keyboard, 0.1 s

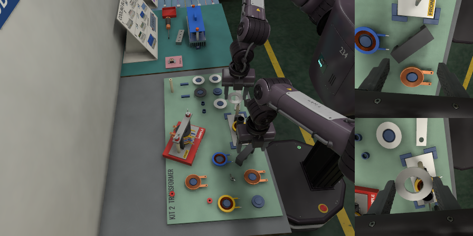R 160 727 654, 0 100 1, 99 0 -11, 57. L 188 771 446, 0 100 0, 100 0 5, 73. Base. Camera 1659, -7 79 61, 100 9 0

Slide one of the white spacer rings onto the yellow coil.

R> d5 f9 s17 q2 x9 L> d1 f12 s17
